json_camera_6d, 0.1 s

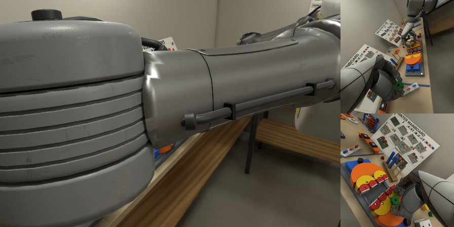R 11 14 971, 1 89 46, -98 -9 19, 34, tips 14 25 134, 25 76 135, 6 75 135, -11 44 71. L -140 56 668, 0 89 45, 6 45 -89, 16, tips 16 -33 134, 26 -66 135, 7 -66 135, -11 -47 60. Base. Camera 533, 0 -89 -45
{"right": {"position": [0.011, 0.014, 0.971], "rotation": [-0.212, 0.449, -0.868, -0.977, -0.088, 0.193], "gripper": 0.034, "thumb": [0.014, 0.025, 0.134], "index": [0.025, 0.076, 0.135], "middle": [0.006, 0.075, 0.135], "ring": [-0.011, 0.044, 0.071]}, "left": {"position": [-0.140, 0.056, 0.668], "rotation": [0.998, -0.031, 0.055, 0.063, 0.451, -0.890], "gripper": 0.016, "thumb": [0.016, -0.033, 0.134], "index": [0.026, -0.066, 0.135], "middle": [0.007, -0.066, 0.135], "ring": [-0.011, -0.047, 0.060]}, "base": [0.000, 0.000, 0.000]}

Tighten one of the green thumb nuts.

{"right": {"position": [0.013, 0.012, 0.971], "rotation": [0.255, 0.435, -0.863, -0.967, 0.123, -0.224], "gripper": 0.034, "thumb": [0.015, 0.025, 0.134], "index": [0.025, 0.076, 0.135], "middle": [0.006, 0.075, 0.135], "ring": [-0.011, 0.044, 0.071]}, "left": {"position": [-0.139, 0.055, 0.668], "rotation": [0.998, -0.030, 0.055, 0.063, 0.450, -0.891], "gripper": 0.001, "thumb": [0.011, -0.049, 0.129], "index": [0.024, -0.058, 0.132], "middle": [0.007, -0.059, 0.133], "ring": [-0.012, -0.046, 0.060]}, "base": [0.000, 0.000, 0.000]}
